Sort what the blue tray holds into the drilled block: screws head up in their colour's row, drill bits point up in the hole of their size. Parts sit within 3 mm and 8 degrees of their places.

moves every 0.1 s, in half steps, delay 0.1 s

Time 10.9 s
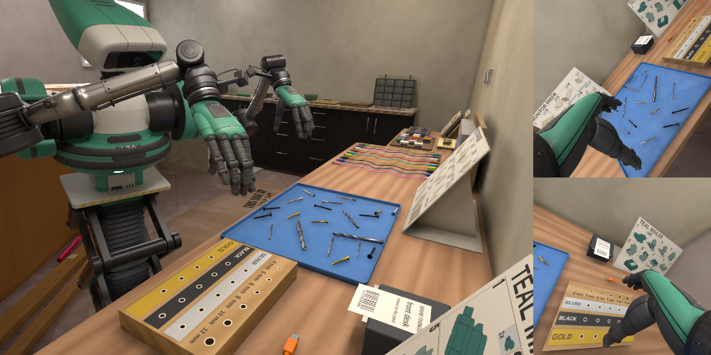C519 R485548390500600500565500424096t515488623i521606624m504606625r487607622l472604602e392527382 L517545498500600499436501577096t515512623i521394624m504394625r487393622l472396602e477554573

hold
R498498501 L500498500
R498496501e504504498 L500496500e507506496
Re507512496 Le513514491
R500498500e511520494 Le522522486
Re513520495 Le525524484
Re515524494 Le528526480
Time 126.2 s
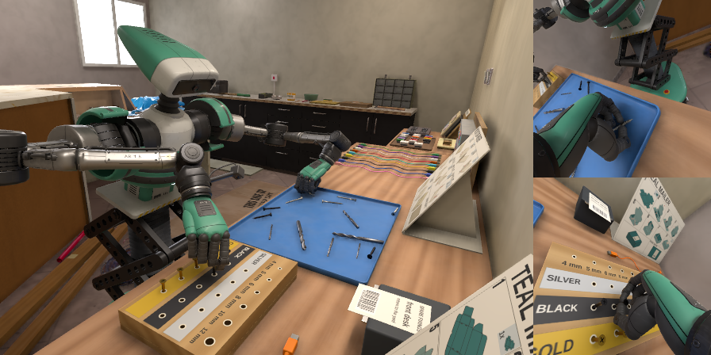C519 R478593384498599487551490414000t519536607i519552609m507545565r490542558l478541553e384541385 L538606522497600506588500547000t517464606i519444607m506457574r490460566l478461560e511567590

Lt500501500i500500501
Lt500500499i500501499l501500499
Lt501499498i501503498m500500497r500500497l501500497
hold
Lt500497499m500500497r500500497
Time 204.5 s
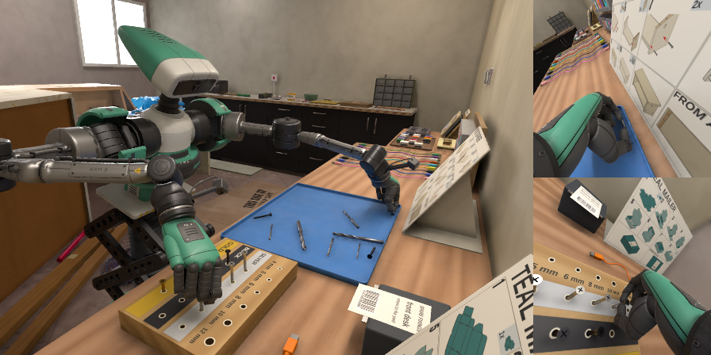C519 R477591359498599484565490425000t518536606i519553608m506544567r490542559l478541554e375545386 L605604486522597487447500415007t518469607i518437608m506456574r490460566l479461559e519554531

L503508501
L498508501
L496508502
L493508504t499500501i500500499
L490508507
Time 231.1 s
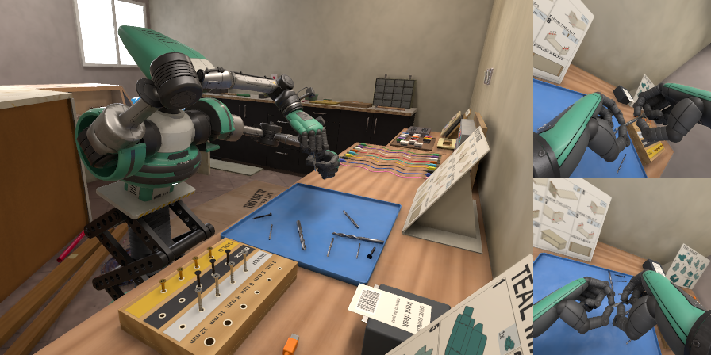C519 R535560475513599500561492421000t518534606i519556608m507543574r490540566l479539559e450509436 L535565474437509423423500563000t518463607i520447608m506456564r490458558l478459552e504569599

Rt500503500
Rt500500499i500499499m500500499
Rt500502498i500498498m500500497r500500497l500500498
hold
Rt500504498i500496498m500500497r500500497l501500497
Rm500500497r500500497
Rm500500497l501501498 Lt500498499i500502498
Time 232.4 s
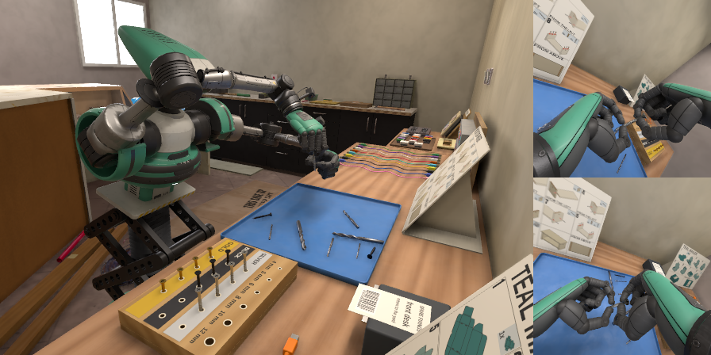C519 R535560475513599500561492421000t518536606i519553608m507544567r490541560l479540555e450509436 L535565474437509423423500563000t518465607i519445608m506456564r490458558l478459552e504569599

Lt500508500i499490500m500500506r501502504
Lt500505499i499492499m500500506r501503504l501502504
Lt500501499i499497499m500500506r500501505
Lr500500504l500500502
Lr500499503l500500502
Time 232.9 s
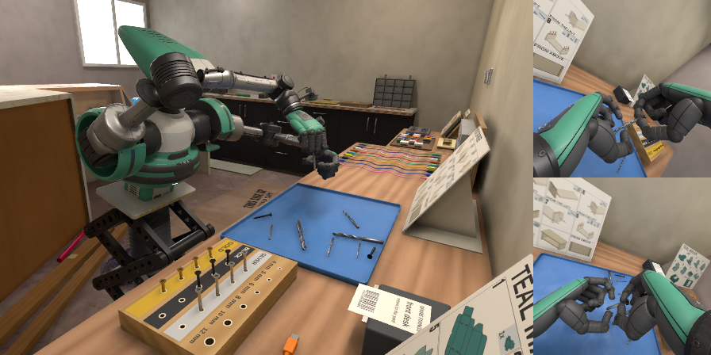C519 R535560475513599500561492421000t518536606i519553608m507544567r490541560l479540555e450509436 L535565474437509423423500563012t518472606i518435608m506456571r490461562l479461556e504569599

R496498497 L502498504m500500501r500500502
R495498494 L504498509l500500502e496508502
R491496491 L512498514r500500501l500500502e493510504
R489496487 L514498520e493510504
R485490478 L517496521500502500500e495506503
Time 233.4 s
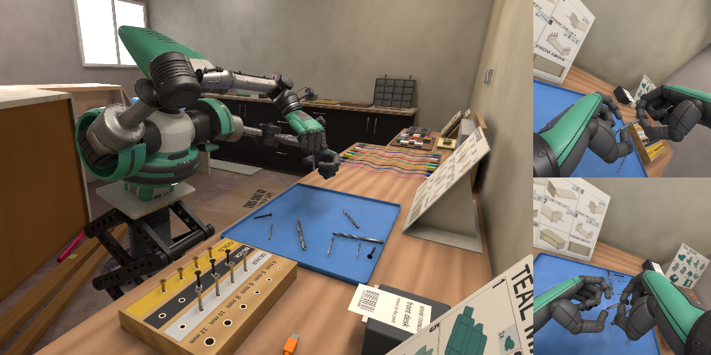C519 R534560474513599500561492421000t518536606i519553608m507544567r490541560l479540555e450509434 L536565476437509423423500563011t518472606i518435607m506457574r490460566l478461559e503570599

R478486464 L512502521501504497500e498508501
R468472440499500503500 L506504513503510492500e502508495
R458464416497500504500 L495512503506516486500
R447452393496500504500e428482426 L483514493510522479500
R438452375496500504500e415490419 L474522488513526473500
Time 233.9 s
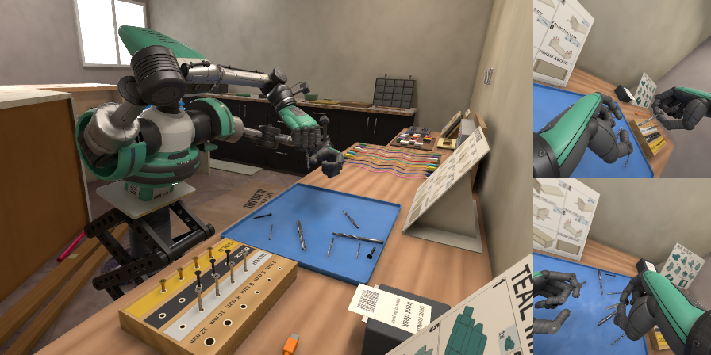C519 R528554462512599499561492421000t518536606i519552608m507544567r490541560l479540555e442506425 L539565480433514427427503568011t518472606i518435607m506457574r490460566l478461559e503572599

R432452364496498504500e404498416 L473524487515530468500
R431458360496498506500e401510417 L471524486517530467500
R430472359495498507500e403520426 L468524485517530467500
R429486357495500507500 L468524485517528467500
R429500357494500505500e409556429 L471522486517528467500
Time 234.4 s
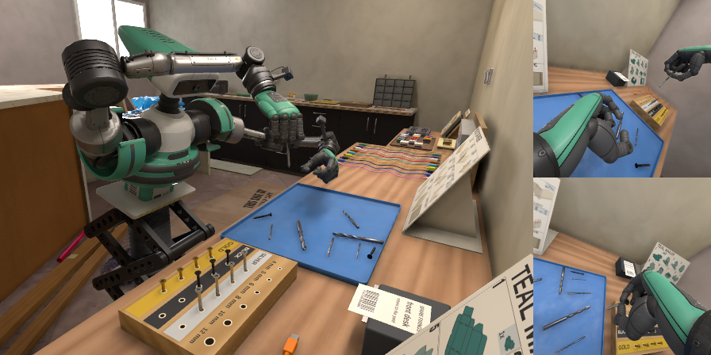C519 R511544429509600496562492422000t518536606i519552608m507544567r490541560l479540555e419507404 L532573477425541448447509584011t518472606i518435607m506457574r490460566l478461559e508573591

R429514357494500505500 L468524485518528464500
R430530359494498505500 L466524486520526463500
R431544362494498505500 L466524486520524463500
R431556367496500504500 L466524486520522463500
R435566369496500504500e419568480 L466524486519522462500
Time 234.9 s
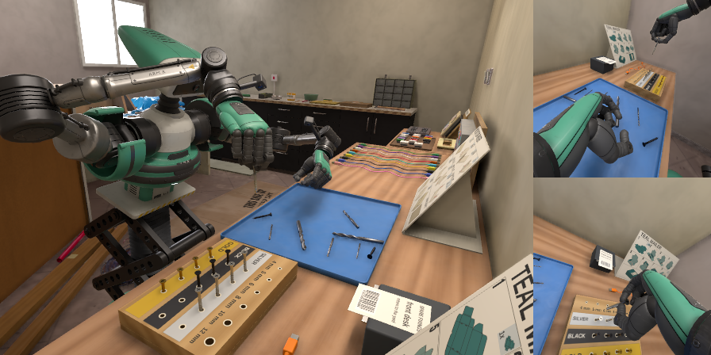C519 R494549393505600492564490424000t518536606i519552608m507544567r490541560l479540555e396523390 L524580474433569473470507595011t518472606i518435607m506457574r490460566l478461559e513571583

R436572371496500504500e423564489 L464524486519522462500
R439574376496498504500 L464524486519520462500
R443572390496500504500 L464524486519518462500
R452566408496500504500 L464526486520516459500
R466552432 L464526486518514460500
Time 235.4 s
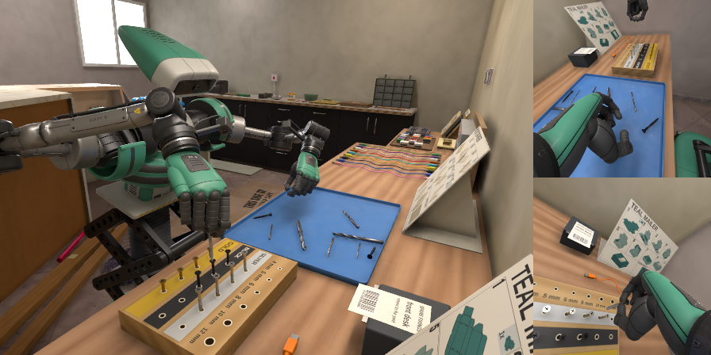C519 R478566362501599489565491424000t518536606i519552608m507544567r490541560l479540555e378539387 L516588472457590497488498599011t518472606i518435607m506457574r490460566l478461559e516568576

R479540457 L464526486516512461500
R489530479498500501500 L469522491514510466500
R496524493 L474516493513508471500
R499518498 L484512495508506480500e506486481
R501514502 L489508496504502489500
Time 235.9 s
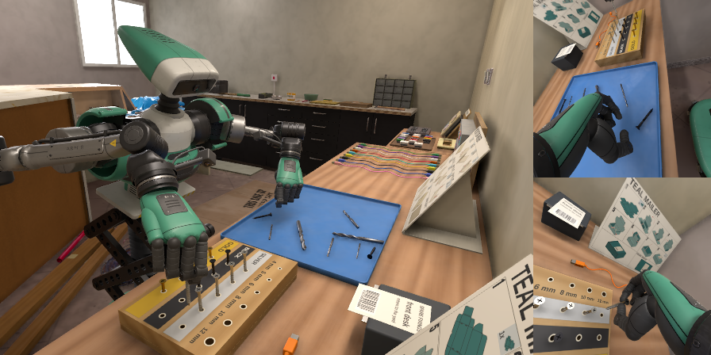C519 R473577351499599487565491425000t518536606i519552608m507544567r490541560l479540555e373545387 L510594470487598513495487599011t518472606i518435607m506457574r490460566l478461559e519565569

R501508502 L496502500503500496500
L498500501502500499500
hold
hold
hold
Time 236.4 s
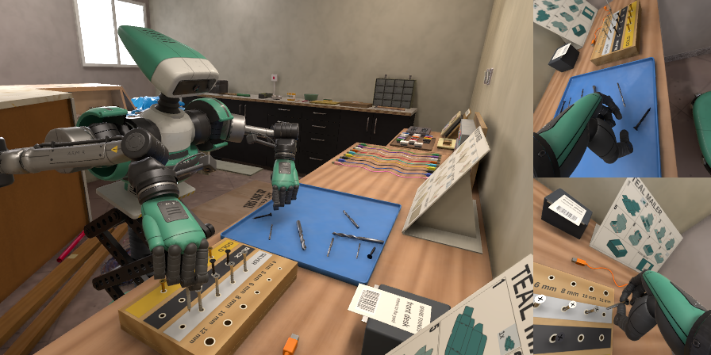C519 R473579351499599487565490425000t518536606i519552608m507544567r490541560l479540555e373545387 L508595469492598515496484599011t518472606i518435607m506457574r490460566l478461559e520564568

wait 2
R496504500 L493502499t500497500i500502500
R491508500501500502500 L483506497500502500500t500498500
R488514499502500504500 L471514496t500496499i500503499m500500497r500500497l501500498
R490516498502500504500 L464522495500504500500t500501500i500501500m500500501r499500500l501500500
R493518495 L462530496498504501500t500498499i500502499m500500499r500500499l500500499
R495516494 L466532495497504499500t500500501i500500501m500500502r500500502l500500501
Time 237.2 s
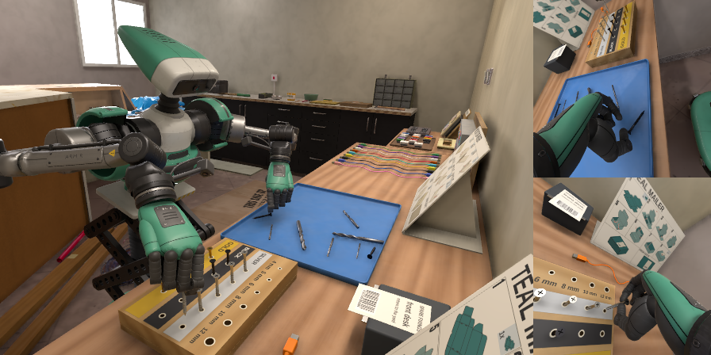C519 R471581351498599488565492425000t518536606i519552608m507544567r490541560l479540555e372546387 L504598469492598516497484599007t518469606i518437607m506457572r490460565l479461558e520565567

R496514493 L476532496t500499500i500501500r500500501
R497512495 L486530498500502500500t500501501i500499501
R501512497 L496524500i500500501
R500514500 L498518501
R501510502
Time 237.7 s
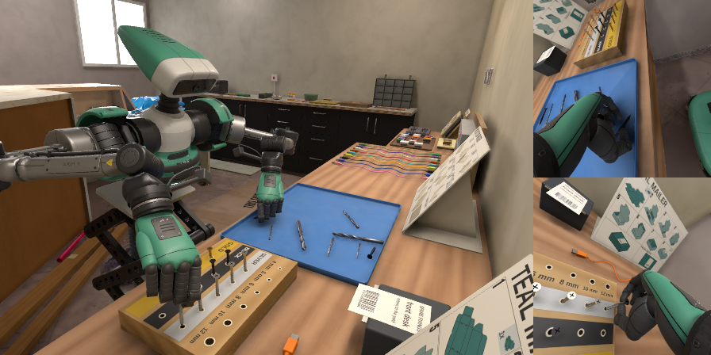C519 R471585350497599488565493424000t518536606i519552608m507544567r490541560l479540555e371547388 L499605468493599515500485599007t518469606i518437607m506457574r490460566l479461559e519569566

hold
hold
hold
R500504500m500501499r500501499l500501499 Lt500495500i500503501
R500510500t501504498i501497498r500501498l500501498 Li500504501
R500520500m500501498
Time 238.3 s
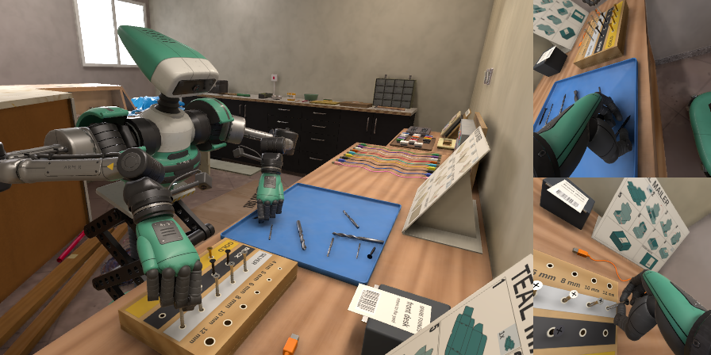C519 R471587350497599488565492425000t518536606i519552608m507544566r490541560l478540554e371547388 L499605467493599514499486599006t518469607i518439607m506457574r490460566l479461559e519569567

R500524500 Lt500497499i500503501
R500522500t500504499 Lt500498500i501504501
R500516500 Li500504501
R501508502 Lt500498500i500504501
Lt500501499i499500500
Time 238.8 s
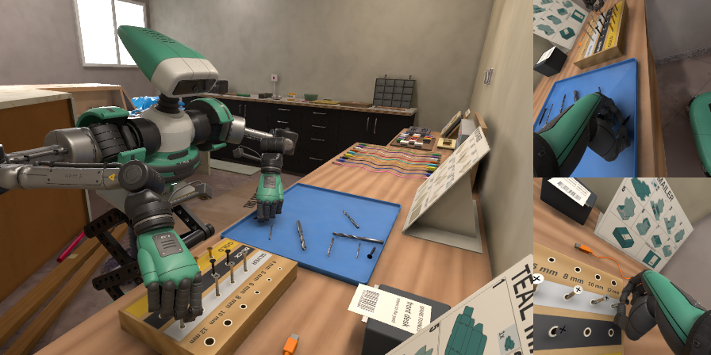C519 R471592350497599488565492425000t518536606i520553608m507545565r490542558l478541553e371548388 L498605467493599514500486599000t518463607i519444607m506457574r490460566l479461559e519569567

Lt500498498i500501499m500500498r500499498l500500498
Lm500500497r500500497
Lt500497498i500503499m500500497l501500497
Rt500502499i500498499 L502502504t500498499m500500497r500500497
Rt500499500i500499500 L502498504m500500497r500500497l501499498
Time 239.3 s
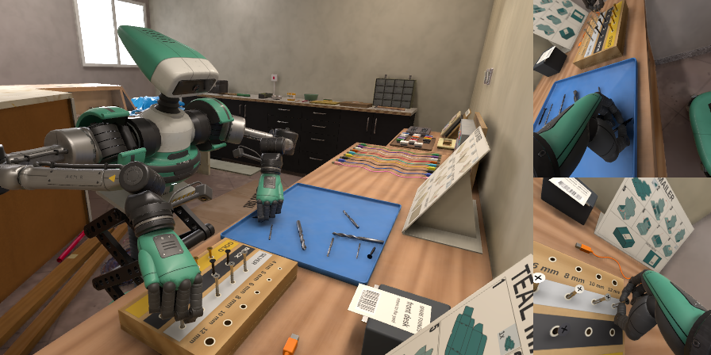C519 R471592350497599488565492425000t518536606i520553608m507545565r490542558l478541553e371548388 L498606467493599514500486599000t518462605i519445606m507457572r490460564l479461557e519569567

Ri500501500 L501490502m500500497l500500498
R500498500t500498500i500502500 L501480502m500500497r500500497l500500498
R500494500t500498500i500503500 L500472500t501497499m500500497l500500498
R500486500t500497501i500503500 L503468501499504498500m500500497r500499498l500499498
R501480502t500492500i499510500m500499504r500500502l500499502 L507468501496510497500m500499498
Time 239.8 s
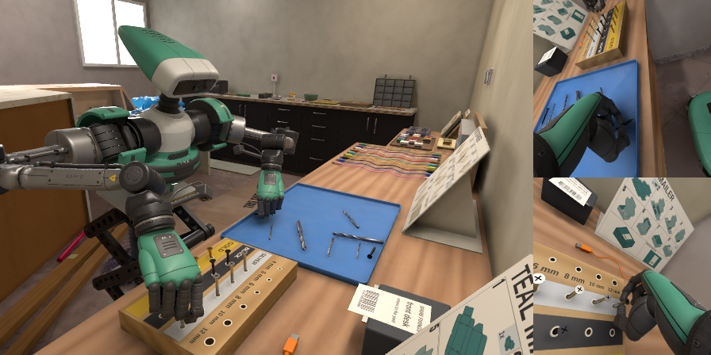C519 R471592350497599488565493424001t517534606i519555608m507545565r490542558l478541553e371548388 L499603468493599515500485599000t518463605i519446607m507456567r490460560l479460554e519568566

R502476504500498500500t500494500i498510500m500500506l500499504 L515470504491518496500
R507474514501494502500t500497500m499500506r500497504l500500503 L521470505486526494500t500497499i501503499m500499499r500499499l500499499
R517472530502490499500m499500505r500497504l500500503 L529468508480536492500
R535472556504480498500m500499504 L533466508477540489500
R551472584504470498500m500500502r500500502e521478498 L537466511475542486500
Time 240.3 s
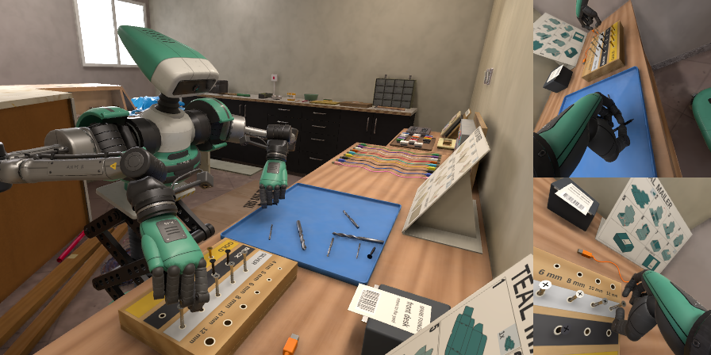C519 R472586353498599488568493427012t517528606i517566608m506544571r490539562l478541556e372547387 L503595468500600507517494598000t518462606i519446607m507455565r490459558l478459552e519566570

R565470608505462497500m500500502r500500502l500500501e534470497 L537466511473542482500
R573466625507458496500e542462495 L537466511471540481500
R577468632508454498500r500501502l501499502e553462494 L537470511469538482500
R580464634508452498500e561456497 L537466511468536480500
R579464633509452496500e567456500 L538466513468534476500
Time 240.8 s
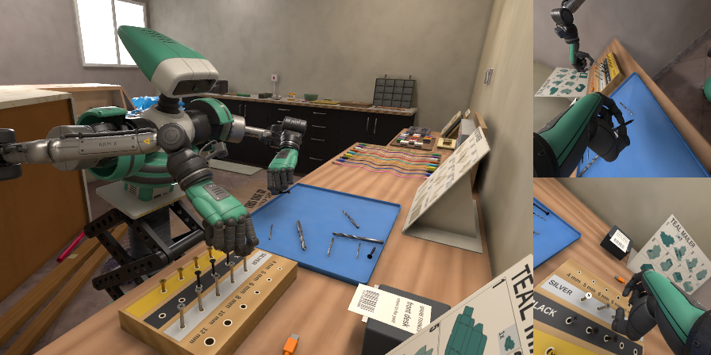C519 R488579379502600493587494451012t517528606i517566608m506544574r490539565l478540558e380540386 L512586470512597481550511586000t518462606i520446607m507455564r490459558l478458552e516567578

R577464633509454496500 L537468511467530474500
R577466633509454496500 L537468511466528472500
R580466634510452497500e589464514 L537468511465526470500e484502530
R581466632510452497500e595466520 L537470511464524469500
R582464633509454496500e598470527 L537470511465522466500
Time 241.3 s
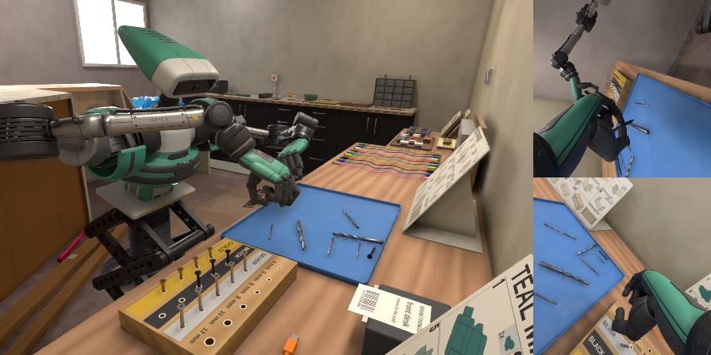C519 R508570413505600501599495490012t517528606i517566608m506544574r490540566l479539559e400529387 L522577471523583449573519565000t518462606i520446607m507455564r490459558l478458552e512568586

R582466633509454496500e605484532 L537472511465520466500
R582464633509452496500e606494539 L537472511466516463500
R580466630509454496500e608502547 L536472509466512463500
R576468625509456496500e606504557 L533474508468510462500
R568472609509462496500e594506558 L530476505471508465500
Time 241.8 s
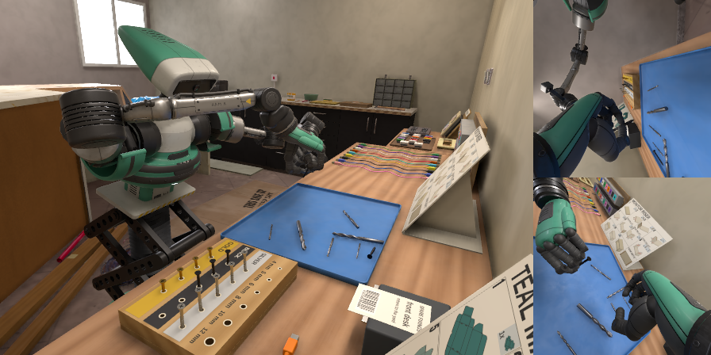C519 R528562446505599510595492529012t517528606i517566608m506544574r490540566l479539559e426525396 L531569473535555424587512548000t518462606i520446607m507455564r490459558l478458552e508570592

R554476587507470496500e577514551 L525480505477506471500
R538482559504480496500e553512539 L517486503486502480500
R520490532503488496500 L507492501492500488500
R509496513
hold
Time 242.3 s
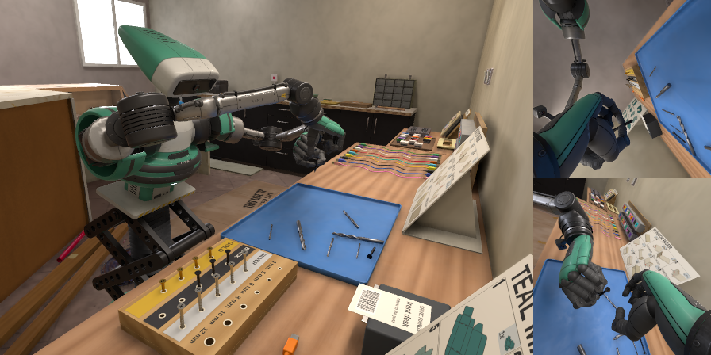C519 R540557466504599516586488550012t517528606i517566608m506544574r490540566l479539559e443527408 L537564474541533415590500544000t518462606i520446607m507455564r490459558l478458552e506572594

R500500500500500500500
L500500500
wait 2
R500502504
R500504513502500499500
R500508522
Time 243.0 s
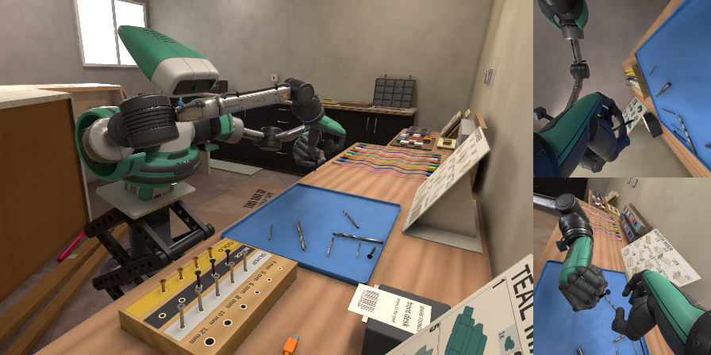C519 R540557467504599516585488551012t517528606i517566608m506544574r490540566l479539559e444527408 L537564474541532415590500544000t518462606i520446607m507455564r490459558l478458552e506573595

R499512530
R497516530
R493518530
R492514524
R493510517
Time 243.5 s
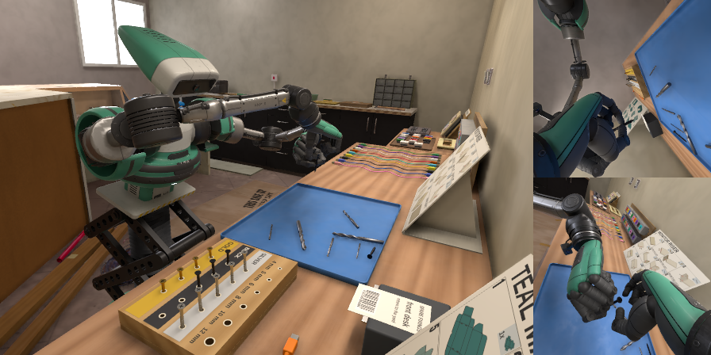C519 R539560474504598517585487551012t517528606i517566608m506544574r490540566l479539559e445527410 L537564474541532415590500544000t518462606i520446607m507455564r490459558l478458552e506573594

R496506509
R497504504
hold
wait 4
Rt500505500i500495500
R500500500
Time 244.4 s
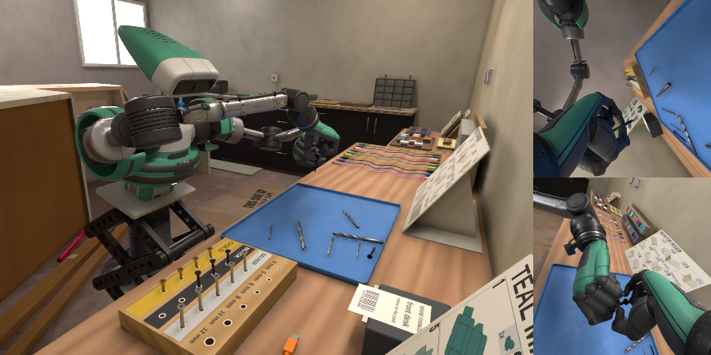C519 R538562476504598517585487551012t517528606i517566608m506544574r490540566l479539559e445528410 L537564474541532415590500544000t518462606i520446607m507455564r490459558l478458552e506573594

Ri501495500
Ri501495500
R498500501t500501500i501495500
Rt500501500i500495500
Rt500503500i500495500
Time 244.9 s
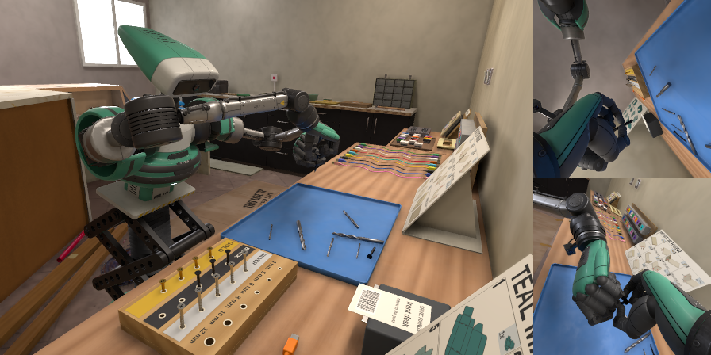C519 R538562476504598517585487551003t517533607i519559608m506544574r490540566l479539559e445528410 L537564474541532415590500544000t518462606i520446607m507455564r490459558l478458552e506573594

Rt500503500i500495500
Rt500503500i501495500
Rt500499499i500498499
Rt500501498i500498498m500500499r500500499l500500499
Rt501502498i501498498m500500497r500500497l500500497 L500498500
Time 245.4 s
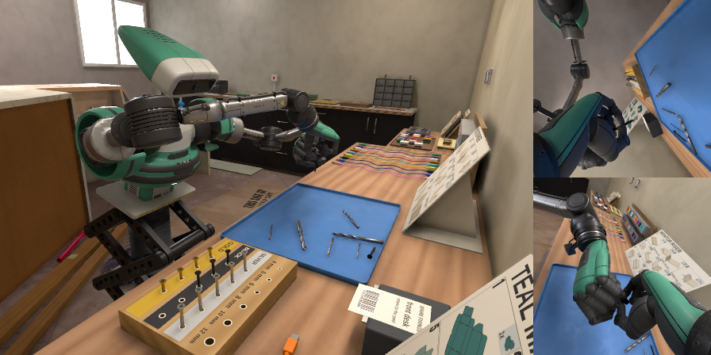C519 R538562476505598517585487551000t517535607i519554609m506544574r490540566l479539559e445528409 L537564474541532415590500544000t518462606i520446607m507455564r490459558l478458552e506573594

Rt501504498i501497498 Lt501497499i500504498r499499499
Rm500500497r500500497
Rt500503499i500497499m500500497r500500497l501501498
Rt500501500i500498499m500500497r500501498 Lt501498499i501502499
Rl500501498 Lt500500499i501500500r501501500
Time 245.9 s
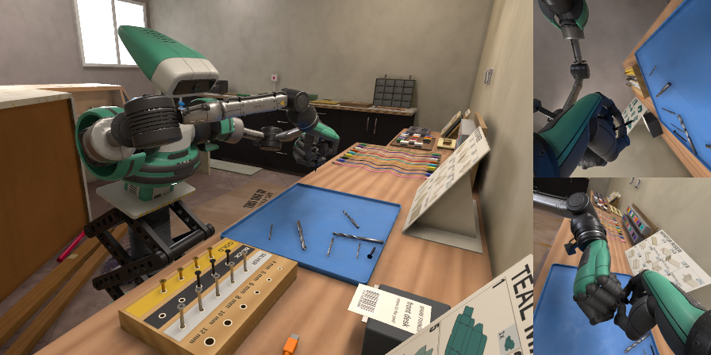C519 R538562476505598517585487551000t518536606i519553608m506544570r490540562l479540556e445528409 L537564474541532415590500544000t518462606i519446608m507455564r490458557l478458552e506573594

Rr500501499 Lt500501500i500499500
Lt500502500i500498500
Lt500503500i500497500
Lt500508502i499491500m500501504r500501504l500500502
Lt499508500i498490500m500500506l501502505
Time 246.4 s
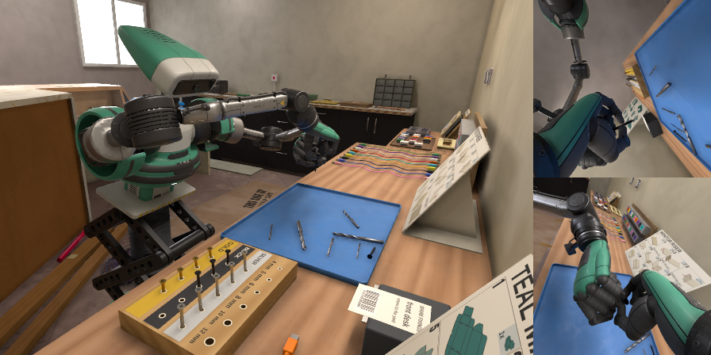C519 R538562476504598517585487551000t518536606i519553608m506544568r490541560l478541554e445528409 L537564474541532415590500544000t518464606i519444608m507455564r491459557l478458552e506573594

Lm500500506l500501504
Lm500500506r500500502
Lt500501500r500500502l500500502
R501498497 L497498504
R504498494 L494496510r499500502
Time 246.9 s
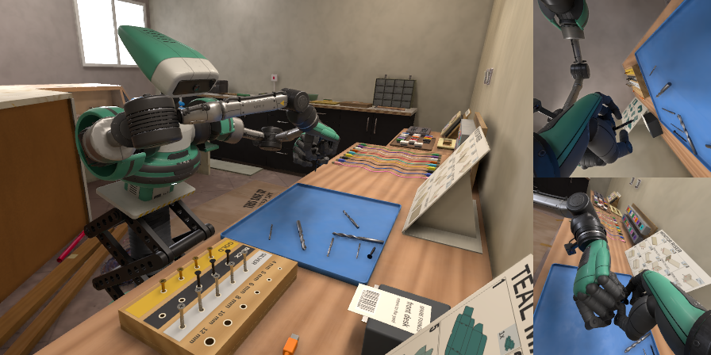C519 R538562476505598517585487551000t518536606i519553608m506544568r490541560l478541554e445528409 L537564474541532415590500544011t517472606i517434608m507456573r491460562l478460556e506573594

R504496489 L491492518r499500502l500500501
R505496487 L489490523
R499494476500506500500e488494490 L491492522501500502500r500500502
R488492462500512500500e473484482 L493494517503498505500l500501501
R471486441498522501500e451472469 L498500505509492513500
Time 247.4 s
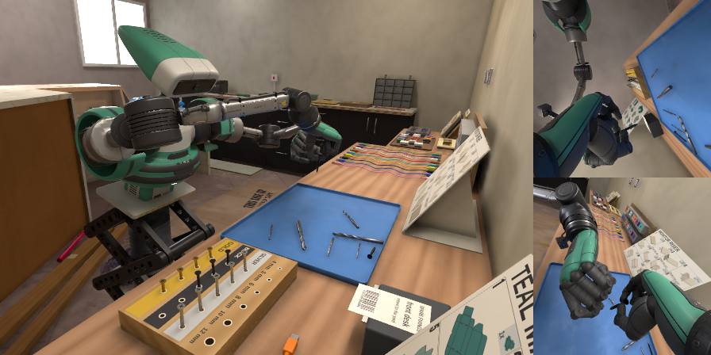C519 R539562473505598517586487550000t518536606i519553608m506544568r490541560l478541554e445528409 L535562478541533415590500544012t517472606i517434608m507456574r490460565l478460558e503570599

R452480417496532502500 L505506488515486522500
R436478393495542503500 L513512473521478530500l501500501
R423478377493550504500e395470451 L521520461528470538500
R420482370494554505500e390474459 L526524454530464543500
R418484367492554506500e394484466 L528526453529458546500
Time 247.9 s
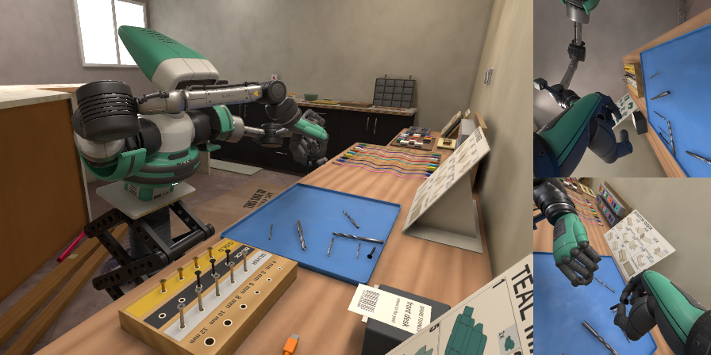C519 R527557451508599512597490523000t518536606i519553608m506544568r490541560l478541554e426521398 L538566475544553427582511557012t517472606i517434608m507456574r490460566l479461560e508569594

R418492367492554506500t500503499i500497499m500500499e398496470 L528526453527452545500
R418498367491556504500t501503499e403508475 L530526452524448544500
R417506365491556504500r500501499e412518479 L530528452523446542500
R417516365492556506500t501503499m500500499e420528482 L530530452521442543500
R420522366492556506500l500500499e430544481 L531528451518438540500
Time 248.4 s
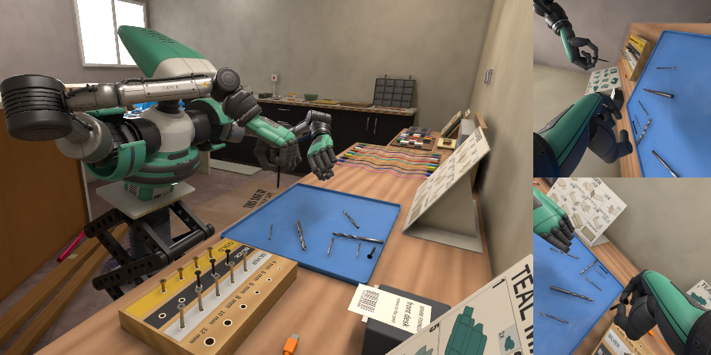C519 R507556417508600502597492477000t518536606i519553608m506544568r490541560l478541554e400521390 L545574464539583460546520586012t517472606i517434608m507456574r490460566l479461560e516566578

R421530367492556506500e438550484 L531530454514434538500
R421538367492554506500e443550488 L531532454512432532500
R421542367492554506500e445544494 L531532454508430530500
R423548371489554505500e453542496 L531532454503426528500
R423552373489552505500e457540499 L531534455499424525500
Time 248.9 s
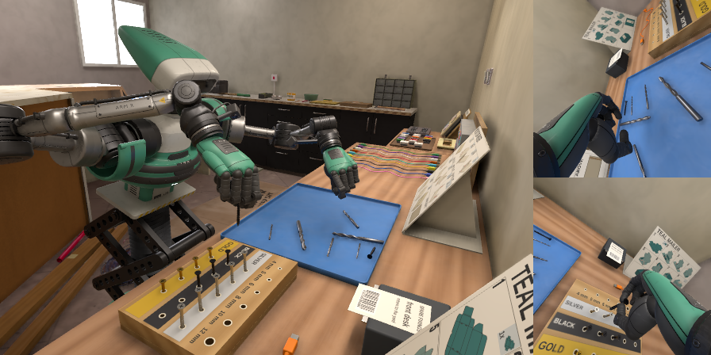C519 R487564384504600494576493436000t518536606i519553608m506544567r490542559l478541553e383533387 L552582453524597489488514598012t517472606i517434608m507456574r490460566l479461560e521563561

R431550384492548506500 L532532457496422520500
R442544401494540505500 L531534458492422515500
R457538427496530504500 L527534460487424511500
R472532453496520502500 L526534462484426508500
R486526476496512502500 L522528469484434504500
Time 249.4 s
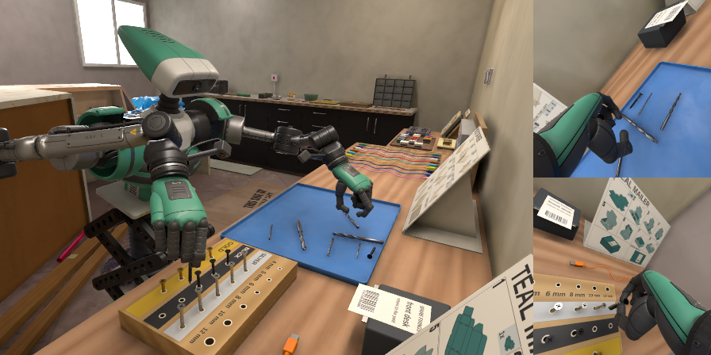C519 R472575358497599488548491413000t518536606i519553608m506544567r490542559l478541553e376541387 L559590442510599495428511569012t517472606i517434608m507456574r490460566l479461560e520564544

R493522490 L517524476484448499500e489508456
R497518499 L512516483487464497500e493504472
R500512500 L506510490493480499500
R501508502 L502504495497490499500
L500500500
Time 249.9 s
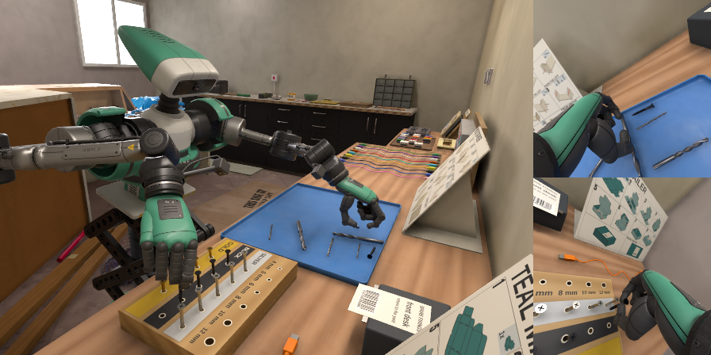C519 R470580354496599487543490410000t518536606i519553608m506544567r490542559l478541553e375543387 L564595436512599488407515534012t517472606i517434608m507456574r490460566l479461560e518566534

hold
hold
hold
L500500500
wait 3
R494500501501500497500 L497502495i500501500
R486502503 L496506487500502500500t500497499i500503499m500500499r500500499l500500499
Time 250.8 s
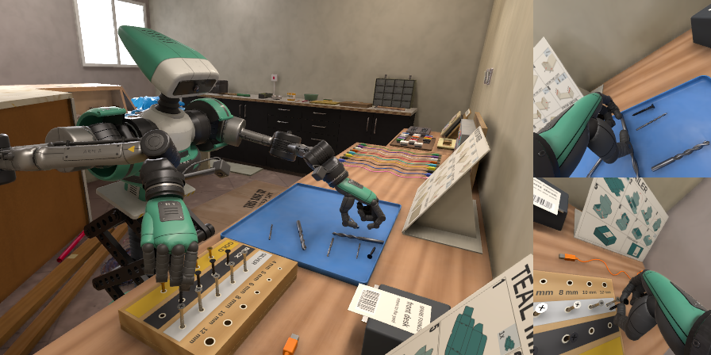C519 R470581355496599487543490410000t518536606i519553608m506544567r490542559l478541553e375543387 L564595436513598488407516533012t517472606i517434608m507456574r490460566l479461560e518566534

R475506504502500495500 L490516476t500498500i500502500m499500501r500500501l500501500
R470508506502500495500 L488522468500502500500r501500500
R470510506503500492500 L488528466500502500500t500497500i500503499m500500498r500500498l500500498
R474510506 L489532470t500501500i500501500m500500501r499500500l500499500
R482510504503500496500 L492534479t500499499i500503499m500500499r499500499l500499499
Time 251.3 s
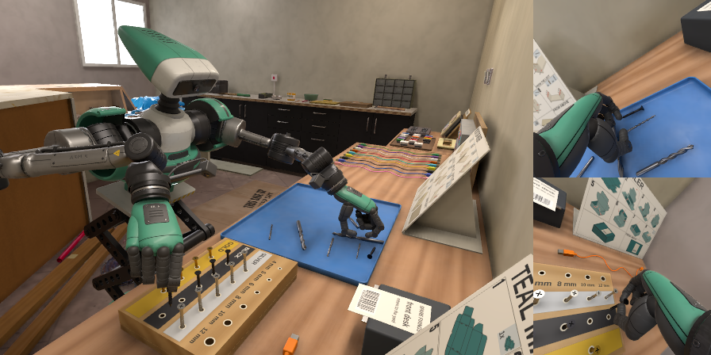C519 R464583355500599488543489410000t518536606i519553608m506544567r490542559l478541553e368548389 L562599430512599488407516534008t517469606i518436608m506456574r491460566l479461559e516567528

R487510502 L496532488t500500501i500500501m500500502r500500501l500500501
R493512499 L500522496t500499500i500502500m500501500
R494512496 L500516500t500500501i500499501m500500501
R495512494
R496514493 L501510502i500499500
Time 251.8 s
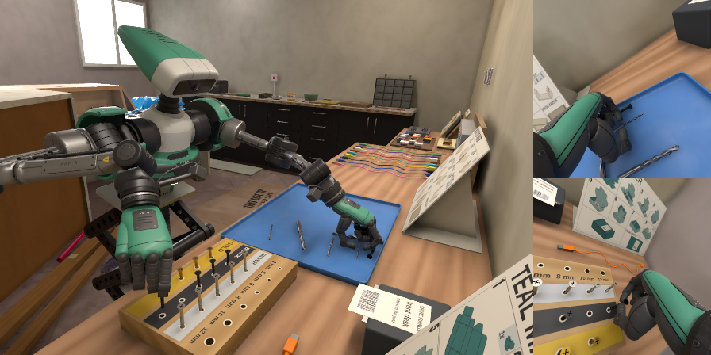C519 R461585356502599490543490410000t518536606i519553608m506544567r490542559l478541553e364552390 L561605427512598488407516534005t517468605i518438608m506457574r490460566l478461559e514570526

R500516496
R502516499 Lt501502502
R503510501
Lt501503503
Rt500502499
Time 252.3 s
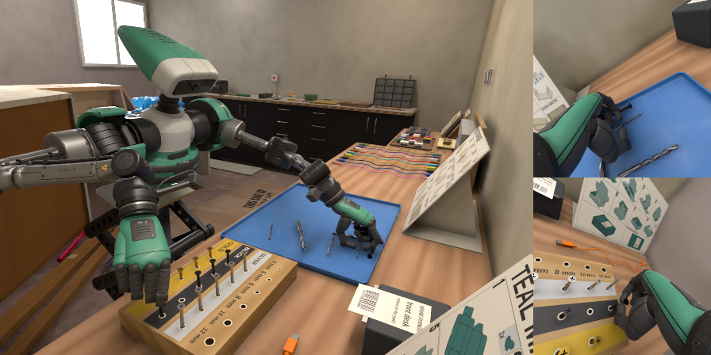C519 R461589355502599490543490410000t518536606i519553608m506544567r490542559l478541553e364552390 L560605427512599488407516534005t517467605i518437608m506457574r490460566l478461559e514570526

Rl501500501
Rm500500501 Lt501504503
Rr500500501 Lt501504504
hold
R504500498 Lt501504504
Lt501505503
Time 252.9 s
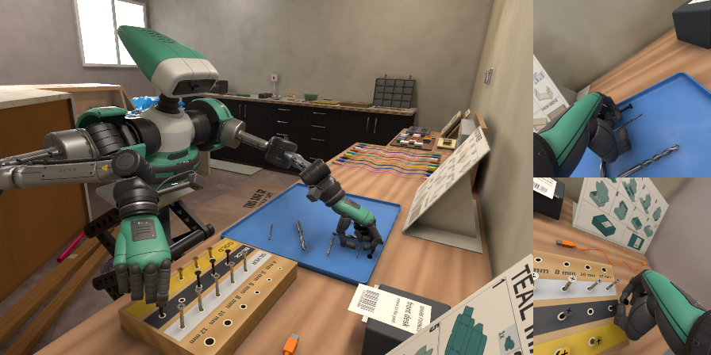C519 R461589355502599490543490410000t518536606i519553608m506544568r490542560l479541554e364552390 L561605427512598488407516534006t517468606i518437608m506457574r490460566l478461559e514570526

Lt501505503
hold
hold
R500506500 L500510500t500498501i500505500
R500512500 L500508500t500497501
R502520499 Li500505500
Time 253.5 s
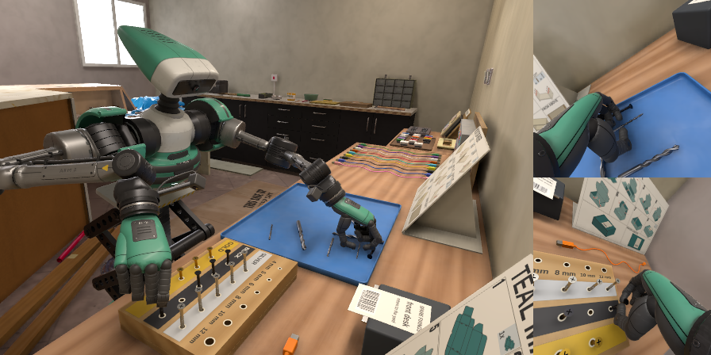C519 R461589355502599490543490410000t518536606i519553608m506544568r490542560l479541554e364552390 L561605427512598488407516534005t517468606i518438608m506457574r490460566l478461559e514570526

R502524499 Lt501497501i501505500
R502524499 Li501505500
R500520500 Li501505500
Lt500499501i500505500
Lt500498501
